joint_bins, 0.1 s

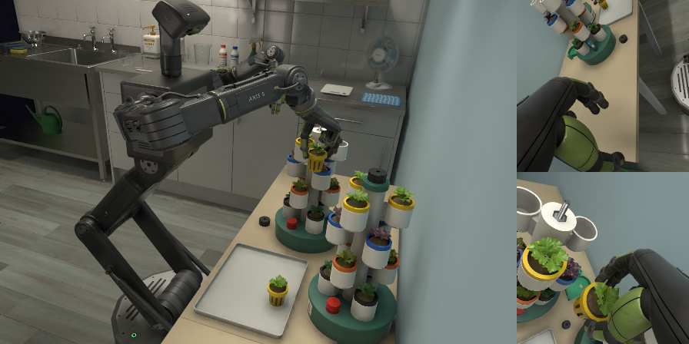R joints 112 44 -91 96 99 -66 14, 517 -124 343, 0 1 -100, 75 66 1, 46, tips 15 15 124, 24 76 125, 6 76 125, -10 42 56, -22 42 51. L joints 125 117 -93 115 120 -101 -51, 223 447 264, 0 0 -100, -49 87 0, 62, tips 15 -8 124, 24 -85 126, 6 -85 125, -10 -40 66, -22 -39 59. Torso joints 382. Base. Camera 664 -1060 734, -28 85 -44, 94 33 6

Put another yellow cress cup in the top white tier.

132 117 133 112 136 120 118 84 128 128 128 128 128 128 128 128 128 128 128 128 128 128 128 128 128 128 128 128 128 128 164 128 128 128 128 128 128 128 128 128 128 128 128 128 128 128 128 128 128 128
